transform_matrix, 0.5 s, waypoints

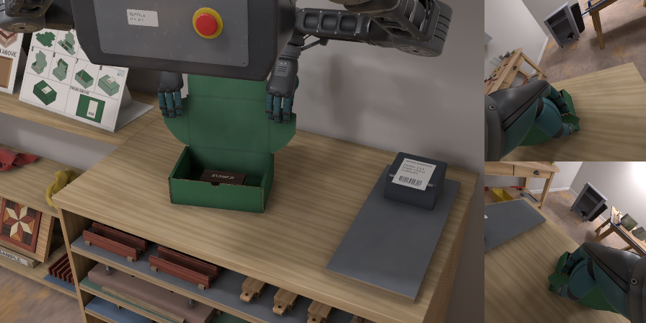R 386 -83 190, 15 1 -99, -99 6 -15, 22, tips 15 29 124, 21 66 125, 4 67 125, -12 66 121. L 358 216 182, 14 3 -99, 95 27 14, 23, tips 15 -28 124, 21 -66 125, 4 -66 125, -12 -67 122. Base. Camera -904 -357 897, 81 24 -54, 28 -96 -2
right matrix: -0.056 -0.988 0.146 0.386 -0.998 0.057 0.005 -0.083 -0.013 -0.145 -0.989 0.190; gripper: 0.022; thumb: 0.015 0.029 0.124; index: 0.021 0.066 0.125; middle: 0.004 0.067 0.125; ring: -0.012 0.066 0.121
left matrix: -0.271 0.953 0.137 0.358 0.962 0.270 0.027 0.216 -0.011 0.139 -0.990 0.182; gripper: 0.023; thumb: 0.015 -0.028 0.124; index: 0.021 -0.066 0.125; middle: 0.004 -0.066 0.125; ring: -0.012 -0.067 0.122
base: 0.000 0.000 0.000

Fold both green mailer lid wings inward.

right matrix: -0.058 -0.988 0.146 0.385 -0.998 0.059 0.007 -0.082 -0.015 -0.146 -0.989 0.190; gripper: 0.013; thumb: 0.015 0.033 0.124; index: 0.021 0.060 0.125; middle: 0.004 0.061 0.125; ring: -0.012 0.061 0.121
left matrix: -0.272 0.952 0.138 0.358 0.962 0.271 0.026 0.216 -0.012 0.140 -0.990 0.182; gripper: 0.013; thumb: 0.015 -0.033 0.124; index: 0.021 -0.062 0.125; middle: 0.004 -0.061 0.125; ring: -0.012 -0.062 0.122
